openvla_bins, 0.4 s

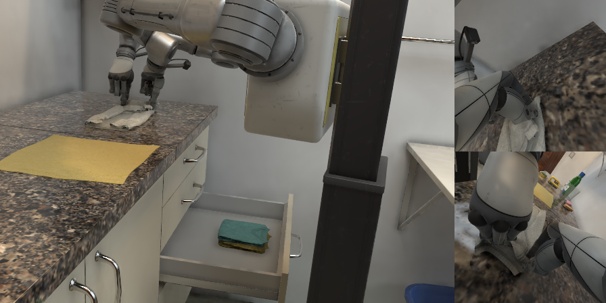R -349 -169 1535, -7 95 32, -15 31 -94, 0, tips 16 38 135, 18 56 136, 7 48 67, -11 46 60. L -255 -158 1527, -21 94 27, 32 32 -89, 0, tips 17 -39 135, 18 -56 136, 7 -48 68, -11 -46 60. Base. Camera 742, 8 -96 -28

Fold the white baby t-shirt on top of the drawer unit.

128 118 118 136 129 128 0 128 128 128 128 128 128 128 128 128 128 128 128 128 117 118 136 129 127 0 128 128 128 128 128 128 128 128 128 128 128 128 128 128 128
